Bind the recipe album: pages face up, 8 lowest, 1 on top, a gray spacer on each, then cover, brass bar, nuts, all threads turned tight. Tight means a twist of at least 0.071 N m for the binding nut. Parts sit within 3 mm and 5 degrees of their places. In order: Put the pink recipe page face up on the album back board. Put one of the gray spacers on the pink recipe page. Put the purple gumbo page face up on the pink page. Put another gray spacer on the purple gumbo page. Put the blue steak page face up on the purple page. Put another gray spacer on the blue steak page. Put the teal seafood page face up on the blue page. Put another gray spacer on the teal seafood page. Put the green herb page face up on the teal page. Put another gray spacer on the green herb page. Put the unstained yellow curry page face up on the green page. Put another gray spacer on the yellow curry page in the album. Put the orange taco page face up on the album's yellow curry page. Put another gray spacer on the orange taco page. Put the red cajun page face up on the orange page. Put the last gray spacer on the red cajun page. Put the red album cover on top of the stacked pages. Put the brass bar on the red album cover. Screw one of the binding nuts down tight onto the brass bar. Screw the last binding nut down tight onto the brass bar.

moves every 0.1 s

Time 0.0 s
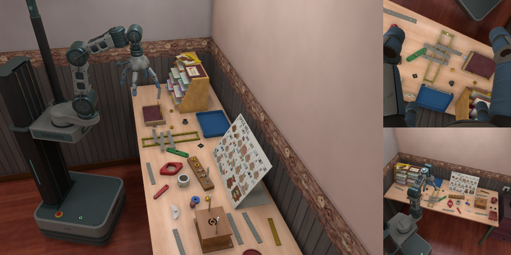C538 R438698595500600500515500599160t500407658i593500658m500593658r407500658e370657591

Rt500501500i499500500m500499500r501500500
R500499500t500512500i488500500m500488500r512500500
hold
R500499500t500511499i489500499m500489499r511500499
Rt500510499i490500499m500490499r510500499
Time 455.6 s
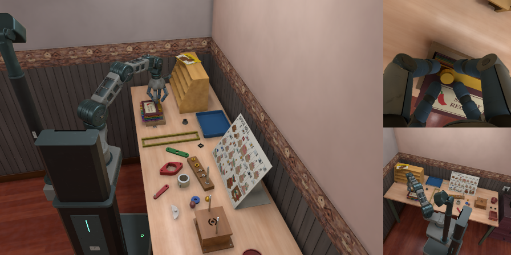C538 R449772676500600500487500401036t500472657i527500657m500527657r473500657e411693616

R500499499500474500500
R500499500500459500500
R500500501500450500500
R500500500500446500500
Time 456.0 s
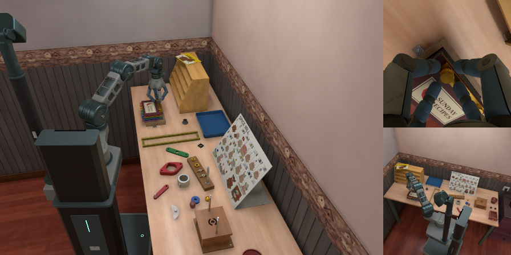C538 R449772676500600500546500411036t500472657i527500657m500527657r473500657e412691615

R500500500500445500500
R500500500500445500500e501499500
R500500500500446500500
R500500500500446500500
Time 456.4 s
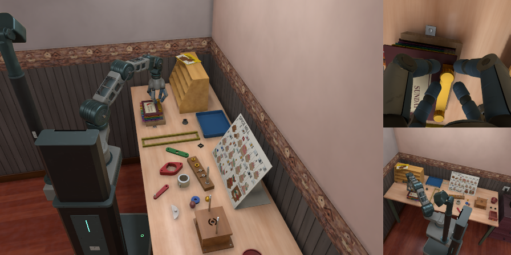C538 R449772676500600500596500472036t500472657i527500657m500527657r473500657e413690615

R500499500500445500500
R501500499500445500500
R499500500500446500500
R500500500500446500500
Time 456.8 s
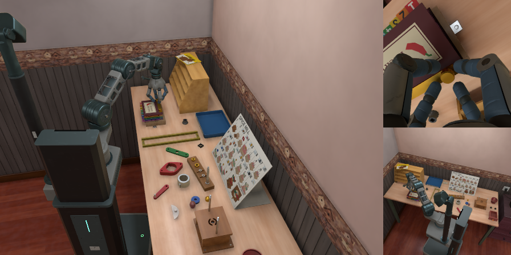C538 R449772676500600500587500549036t500472657i527500657m500527657r473500657e414688615

R500500500500445500500
R500500500499446500500
R500500500500446499500
R500500500500445500500e500500500
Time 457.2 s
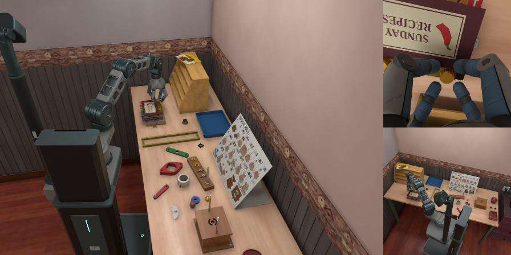C538 R449772676500600500526500597036t500472657i527500657m500527657r473500657e415687615

R500499499500445500500
R499500500500446500500
R500500500500446500500
R501500500500446500500
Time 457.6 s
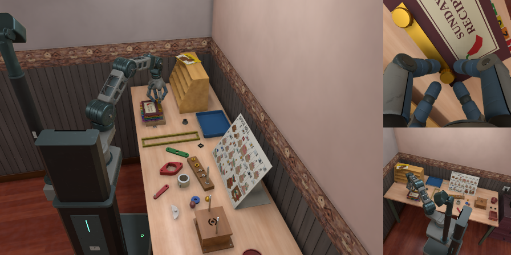C538 R449772676499600500449500586036t500472657i527500657m500527657r473500657e416686614

R500500500500445499500
R500500500500445499500
R500499501500452500500t500510500i495500500m500490500r505500500
R500500500499462500500
